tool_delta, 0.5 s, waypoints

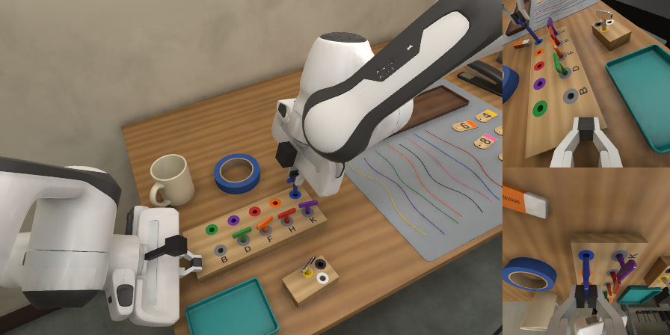R 51 492 438, -24 97 -10, 41 0 -91, 4. L -151 537 275, 82 53 21, 10 23 -97, 0. Camera 579, -6 72 69, 100 9 0

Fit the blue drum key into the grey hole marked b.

R424516460502501509496 L498501502500500500500
